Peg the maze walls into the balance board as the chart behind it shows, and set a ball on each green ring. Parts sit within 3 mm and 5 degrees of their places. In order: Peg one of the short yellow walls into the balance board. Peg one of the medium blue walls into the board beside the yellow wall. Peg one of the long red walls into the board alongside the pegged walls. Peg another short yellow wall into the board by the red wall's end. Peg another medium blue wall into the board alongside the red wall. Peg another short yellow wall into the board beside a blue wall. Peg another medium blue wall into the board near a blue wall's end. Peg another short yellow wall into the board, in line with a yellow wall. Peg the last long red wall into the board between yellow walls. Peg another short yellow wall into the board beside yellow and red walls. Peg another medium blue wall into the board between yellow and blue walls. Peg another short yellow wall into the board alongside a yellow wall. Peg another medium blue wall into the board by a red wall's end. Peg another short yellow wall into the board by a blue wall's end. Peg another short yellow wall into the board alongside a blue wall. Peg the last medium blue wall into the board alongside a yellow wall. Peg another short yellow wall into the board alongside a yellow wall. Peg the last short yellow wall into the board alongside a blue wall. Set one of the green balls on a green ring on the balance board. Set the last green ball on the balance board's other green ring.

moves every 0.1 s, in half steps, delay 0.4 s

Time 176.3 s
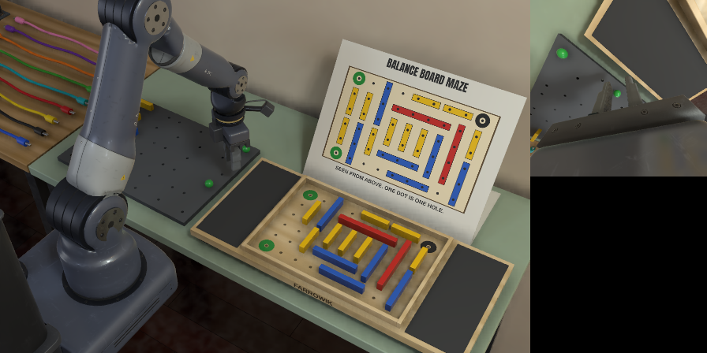C543 R473762547500600500538500407026e442638503

R413500563500532500500
R414498564501532501500
R413498566501532501500
R413500566503532500500
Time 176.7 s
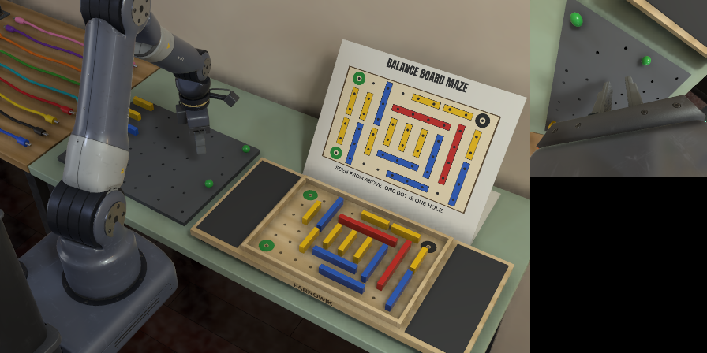C543 R453762562501600500514500401026e433640511

R413500563501532499500
R413500563500532500500
R414502564501532501500
R417506561501532501500
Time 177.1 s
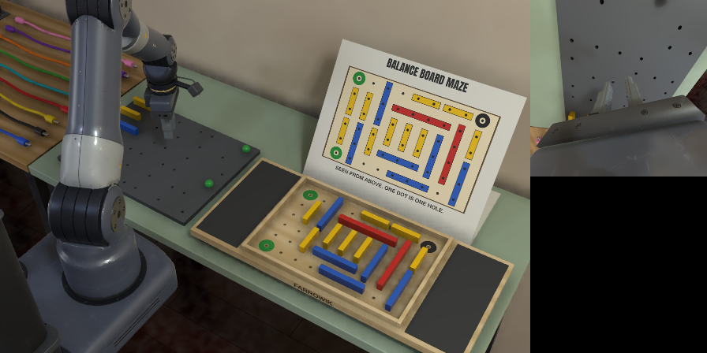C543 R436762575500600499493499400026e424643519

R428516553501532501500
R446524540501530501500
R468526524501526501500
R483524511501518499500
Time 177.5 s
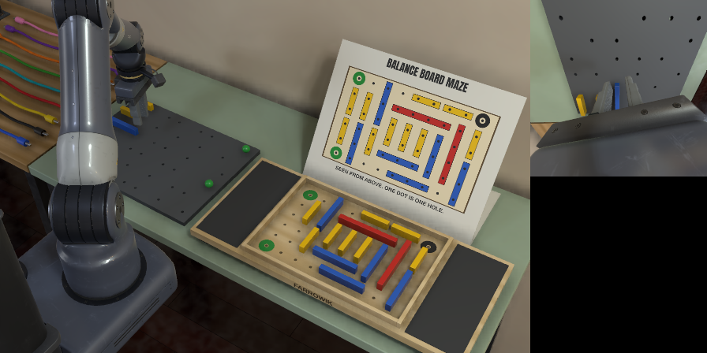C543 R417762589501600499469500405026e414649527

R494514503501510499500
R499504499
hold
hold
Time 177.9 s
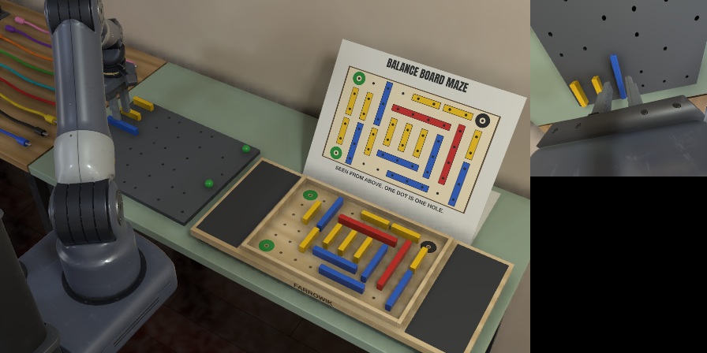C543 R402766600500600499448500415026e408657534

hold
hold
R503498497
R504498496
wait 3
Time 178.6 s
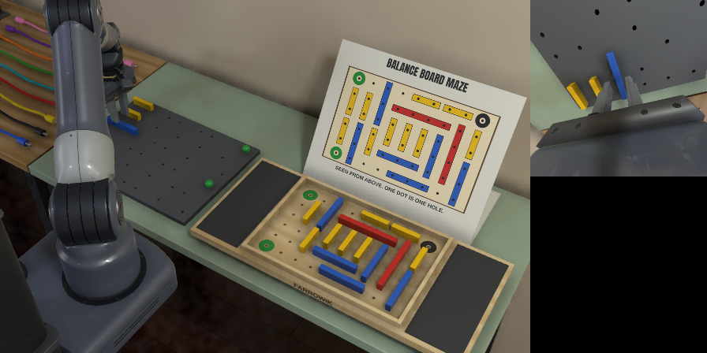C543 R401769601500600500442500418026e407659535

R500514497
R500530497
R501532499
R501524499
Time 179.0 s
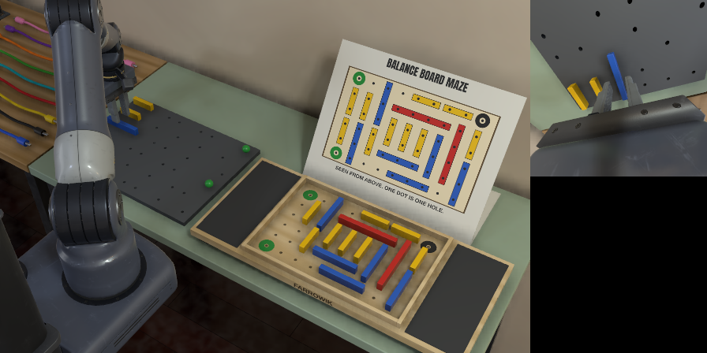C543 R401769601500600500442500418026e408658535

R500512497
R500502497
hold
R501498499500500500474
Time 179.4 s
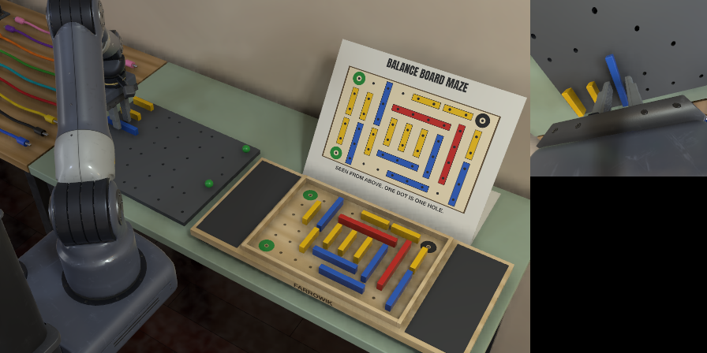C543 R401775601501600500442500418026e407661537

hold
hold
hold
R500496497
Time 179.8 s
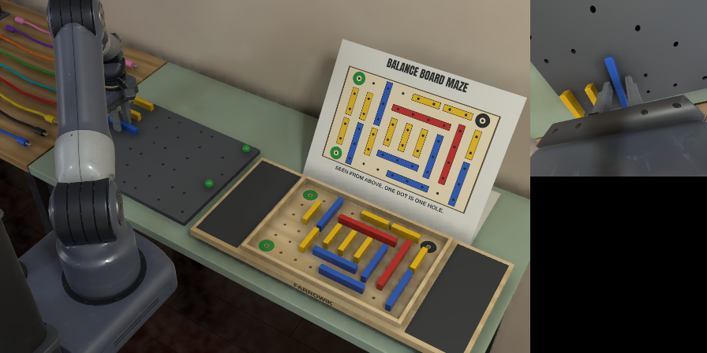C543 R401776601501600500442500418025e407662538

R500480497
R500464497500498500500
R507450493501492501500
R517442483500488500500
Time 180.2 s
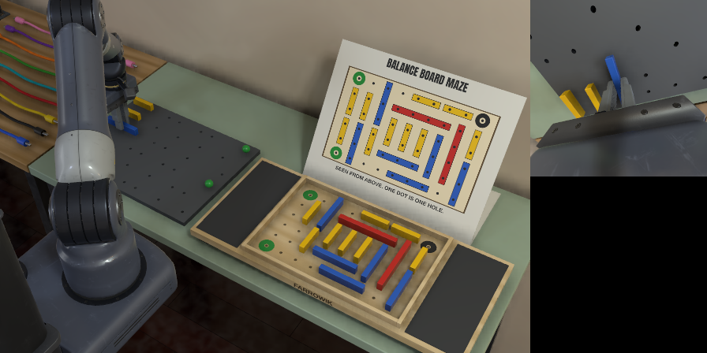C543 R401776601501600500442500418011e407662538

R535444464500480500500
R549452447499474501500
R563470433499472501500
R570486426500470500500
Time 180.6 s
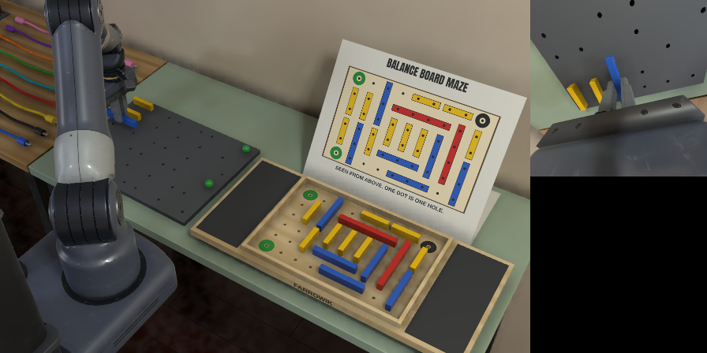C543 R401770601500600500444500417011e408658535

R575494422500470500500
R573496423500470500500
R576498423499470499500
R576498423499472499500
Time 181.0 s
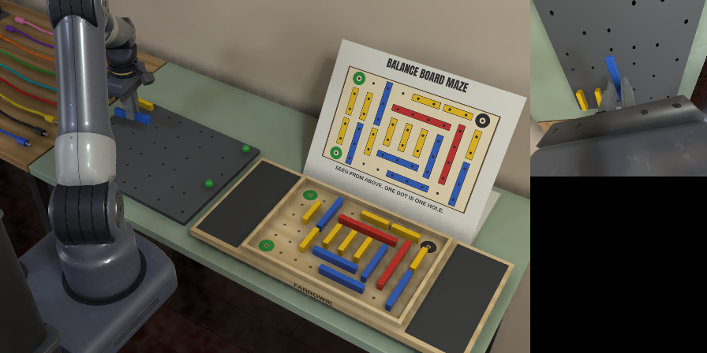C543 R414760588500600500463500407011e413648525

R575500422499470501500
R573498423499470501500
R575498425500472500500
R576498423500470500500
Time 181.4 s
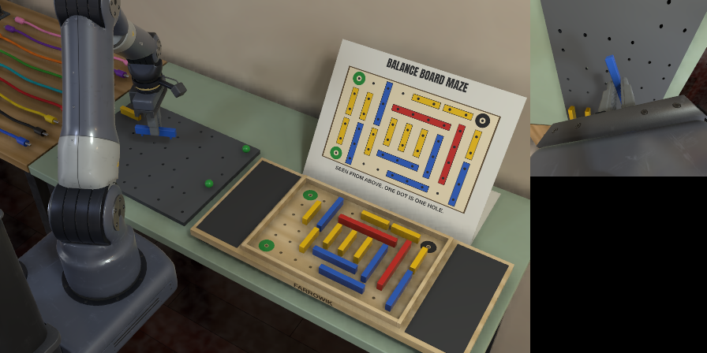C543 R430759571500600500485500401011e421640515

R573500423499470499500
R572500425499472499500
R575498425500470500500
R575498425500470500500
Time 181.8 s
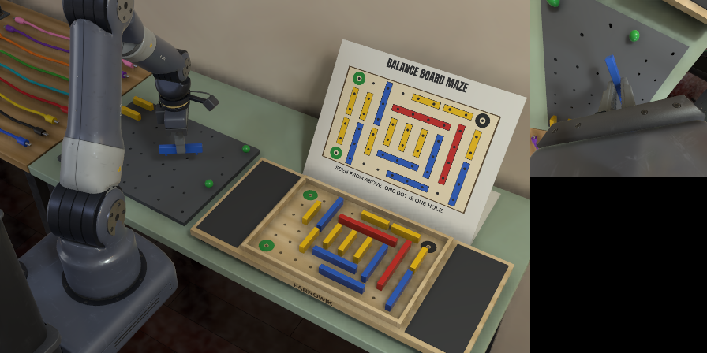C543 R447759555499600500507500400011e428636505

R575498425500470500500
R575498425499470499500
R576500423499470499500
R576500426500472500500
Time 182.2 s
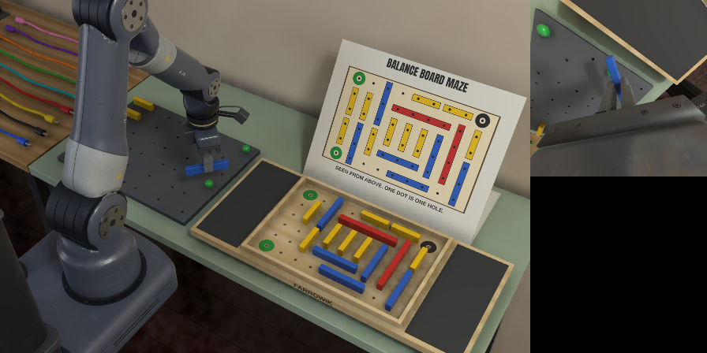C543 R463759538499600500530500405011e435633497

R575500427500472500500
R575500425499470499500
R576498423499470499500
R575498427500470500500
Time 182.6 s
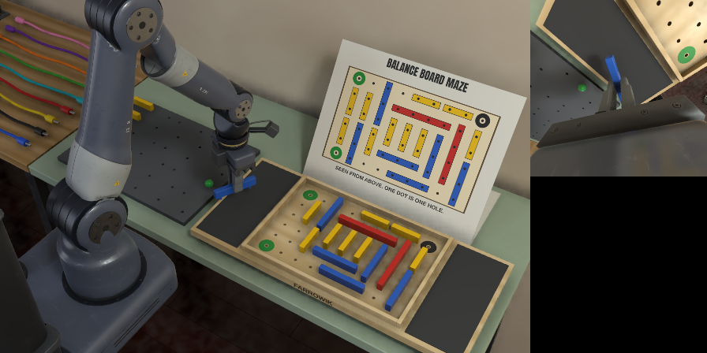C543 R480759521499600500550500414011e441633489

R565502437500470500500
R553506449499470499500
R537510466499478499500
R523512477500484500500
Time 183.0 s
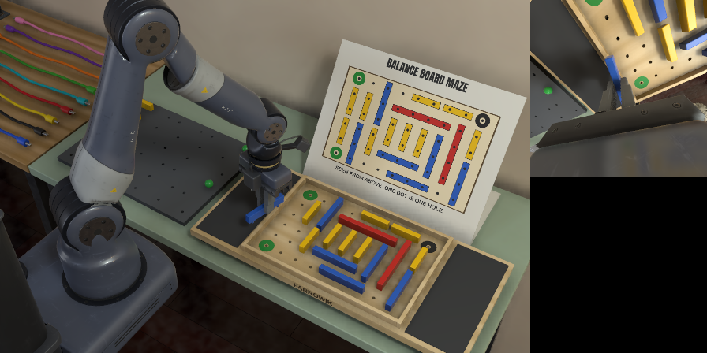C543 R496759505500600500568500427011e449634483

R511506489
hold
hold
hold
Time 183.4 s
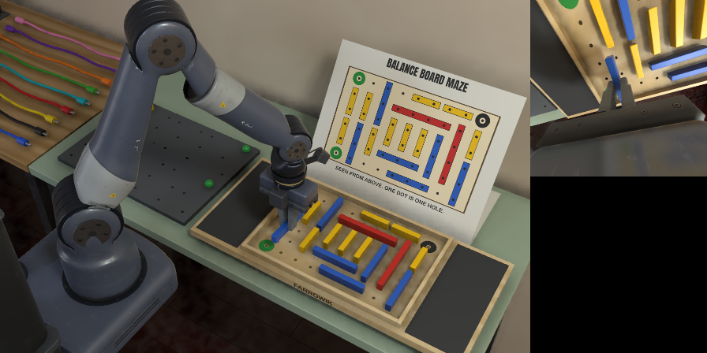C543 R506761495500600500581500441011e456636479

hold
hold
R499500501
R497500503
R497500500500498500500
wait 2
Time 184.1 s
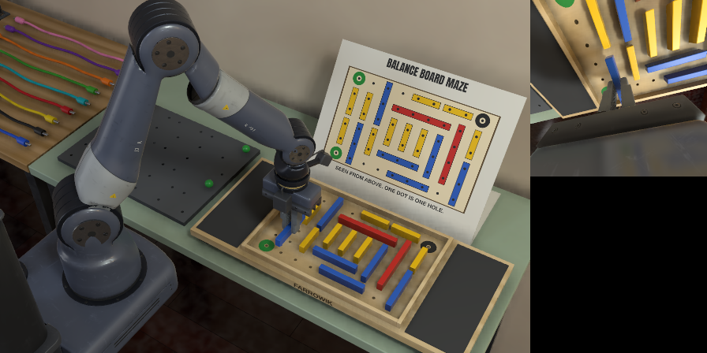C543 R507761494500600500582500443011e457637478

R500514500
R500528500
R500530500
R499524501
